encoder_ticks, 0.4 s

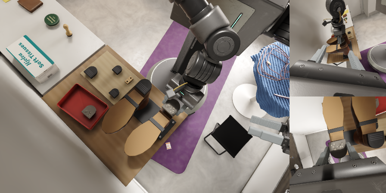R joints 130 -12 -114 95 -64 18 25, 509 47 1054, 33 -6 -94, -16 -99 0, 53. L joints 134 70 -123 111 -22 49 -136, 479 263 1195, 11 -91 -41, -75 20 -64, 70. Torso joints 692. Camera 744 35 1686, -31 -13 -94, -55 84 6
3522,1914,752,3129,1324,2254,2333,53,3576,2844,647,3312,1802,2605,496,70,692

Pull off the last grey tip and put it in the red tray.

3527,1925,752,3132,1322,2258,2325,41,3577,2843,647,3312,1802,2605,496,70,692
